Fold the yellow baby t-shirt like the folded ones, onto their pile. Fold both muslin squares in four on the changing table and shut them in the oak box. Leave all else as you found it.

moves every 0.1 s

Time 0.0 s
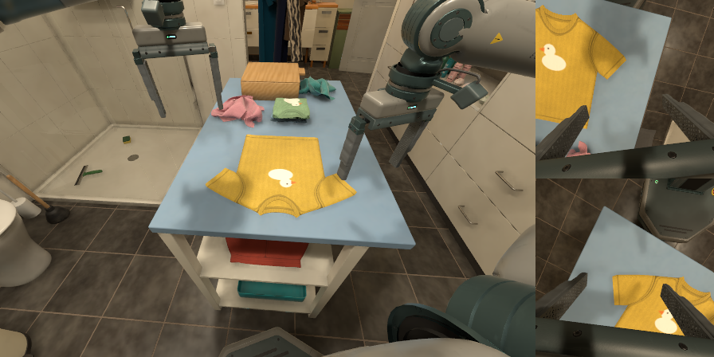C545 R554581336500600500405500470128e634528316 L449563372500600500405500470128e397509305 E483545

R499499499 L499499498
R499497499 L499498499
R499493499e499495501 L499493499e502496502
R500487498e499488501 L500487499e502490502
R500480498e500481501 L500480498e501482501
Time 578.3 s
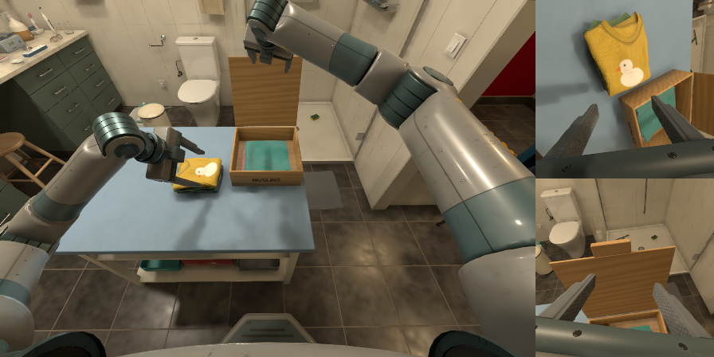C550 R498571435503563577597516483100e568552342 L442620359524585548507450586092e365608290 E500550

R491475526510487487504 L486497485503500501504
R491475527510487487500 L485497485503500501500
R491476525509488488500 L486497486503500501500e486499480
R493483517506491491500 L491498490
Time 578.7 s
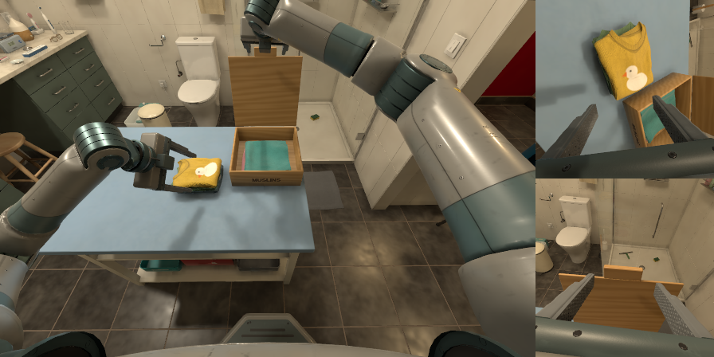C550 R494563445500555584600502499104e564547342 L437620355524583551507447584096e359607283 E500550

R497490508 L496498495
hold
L501499499500500500500
hold
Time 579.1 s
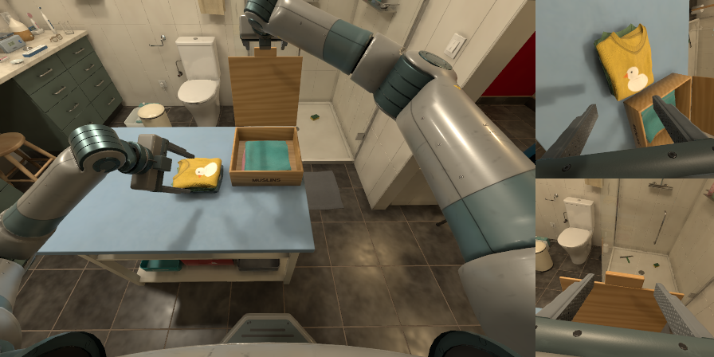C550 R494562446499553585600500502104e563546342 L436620354524583551507447584096e358607281 E500550

hold
hold
hold
hold
R502499498 L502498499
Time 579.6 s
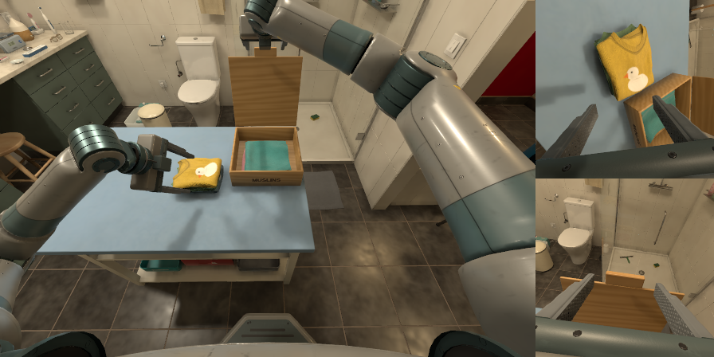C550 R494562446499553585600500502104e563546342 L436620354524583551507447584096e358607281 E500550

hold
R502499498
hold
hold
R501504506501500500497 L501499499
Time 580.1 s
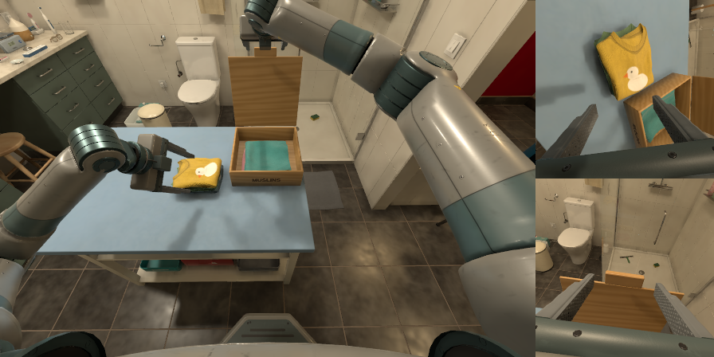C550 R494562446499553585600500502104e563546342 L436620354524583551507447584096e358607281 E500550

R501508514
R501512520
R501513521500500500497
R501513521
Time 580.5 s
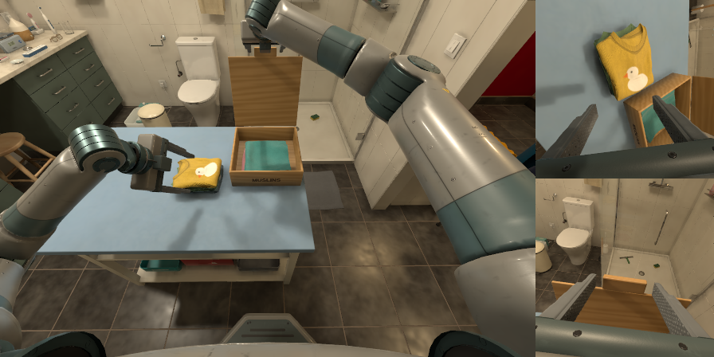C550 R494566452499553585600500501098e560548342 L436620354524583551507447584096e358607281 E500550

R502512519
R501508513
hold
hold
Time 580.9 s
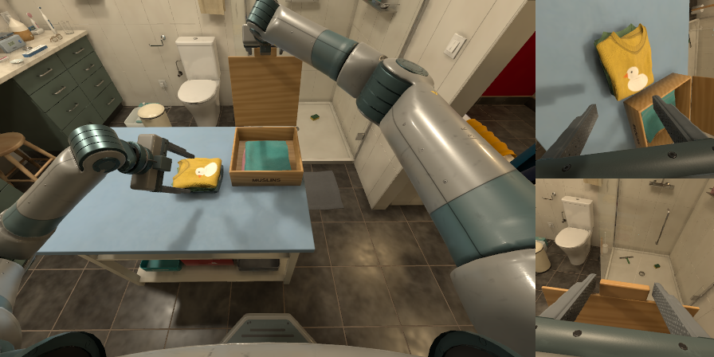C550 R494569458499553585600499501098e556549342 L436620354524583551507447584096e358607281 E500550

R501498498500500501496
R501498498
R501499499500500500496
R502499499
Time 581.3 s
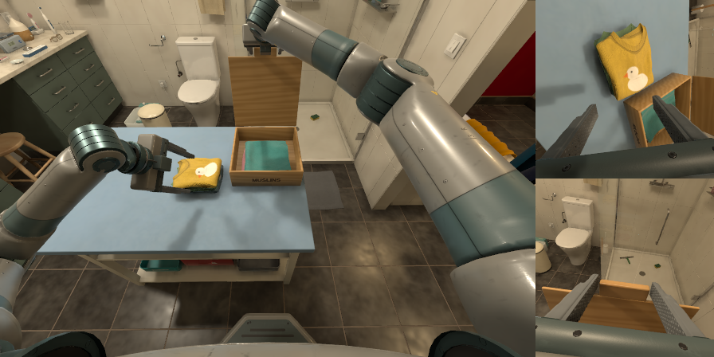C550 R494569458499553585600500501090e555549342 L436620354524583551507447584096e358607281 E500550

R501499498500500500496
hold
R501498498500500501496
hold
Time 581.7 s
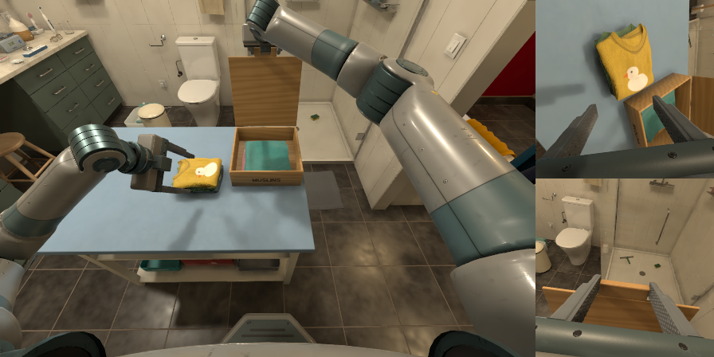C550 R494569458499553585600500501082e555549342 L436620354524583551507447584096e358607281 E500550

R502499499501500500496
hold
R502499498500500500496
hold
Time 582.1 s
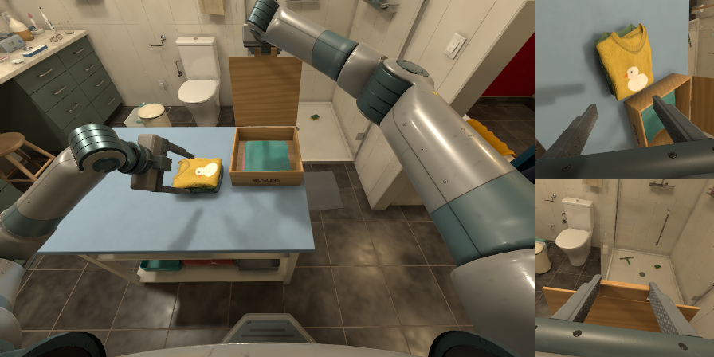C550 R494569458499553585600500501080e556549342 L436620354524583551507447584096e358607281 E500550

hold
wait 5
R502499495499500500500
R502498492498500500500
R502497487497500500500
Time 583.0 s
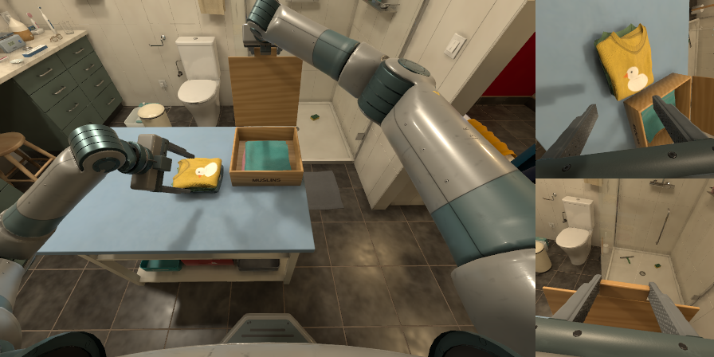C550 R494569457499554584600500502080e556549342 L436620354524583551507447584096e359607281 E500550

R502497482
R502496478497500500500
R502496475496500500500
R502496472495501500500
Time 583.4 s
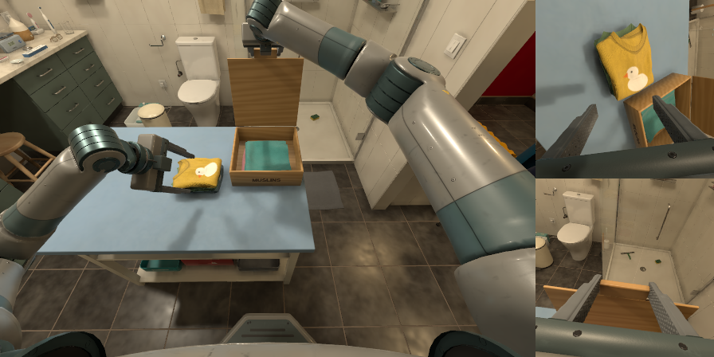C550 R494568450499557582600500502080e560548342 L436620354524583551507447584096e358607281 E500550

R501497470495501500500
R501497466495500500500
R501498463495500500500
R501500462494500500500
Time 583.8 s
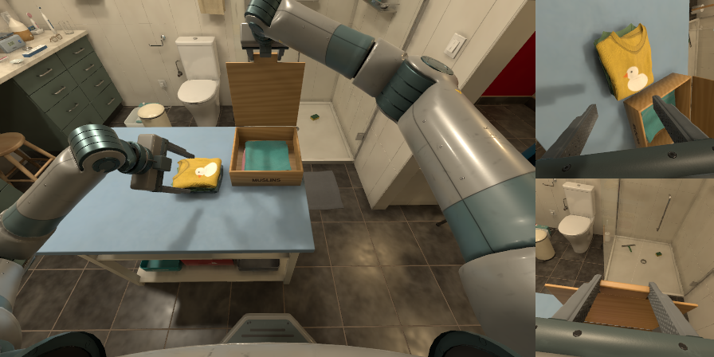C550 R494568439499561579600500502080e565548342 L436620354524583551507447584096e358607281 E500550

R501501461494500500500
R501503461494500500500
R501504461494500500500
R501506461494500500500
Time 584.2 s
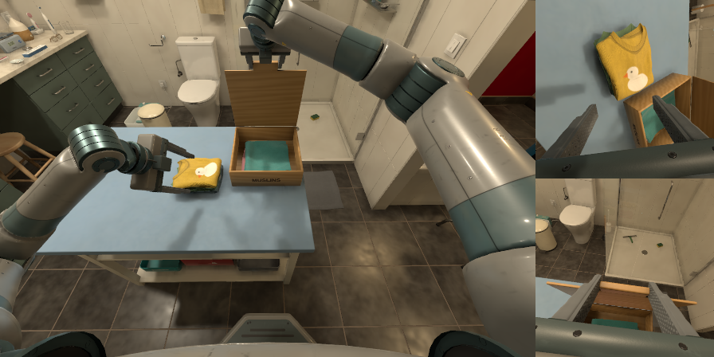C550 R494570426499566575600500501080e569548342 L436620354524583551507447584096e358607281 E500550

R501506461494500500500
R501508462494500500500
R501509463494500500500
R501511463493500500500
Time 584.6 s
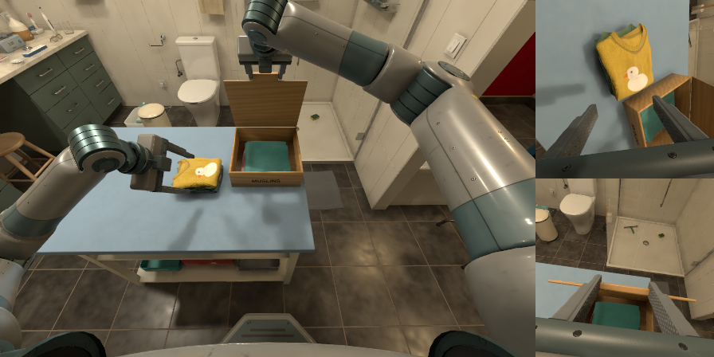C550 R494573414499570571600500501080e572549341 L436620354524583551507447584096e358607281 E500550

R501514463493500500500
R501515464493500500500
R501517465493500500500
R501519467494500500500
